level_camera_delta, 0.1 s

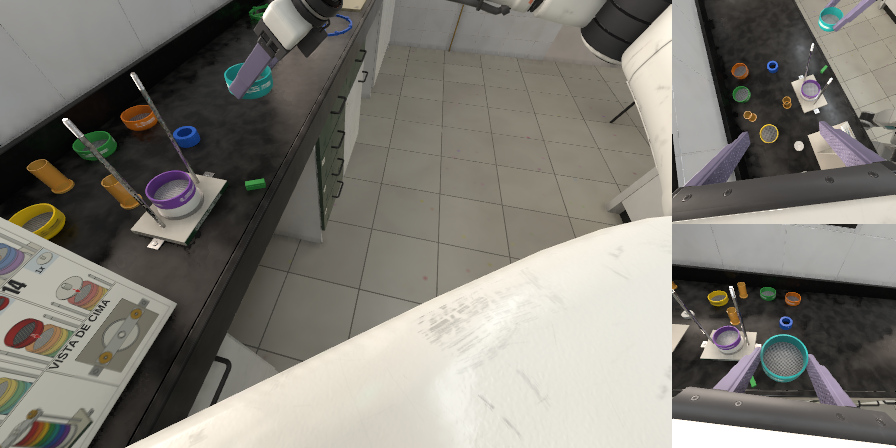R -151 232 493, -67 69 25, 35 0 94, 81. L -528 104 242, 19 91 37, 89 0 -45, 128. Base. Head -24 54. Camera 1338, 0 81 58, 100 0 0

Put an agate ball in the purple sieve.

R501500500500500500495 L501500501500500500500 B500500538
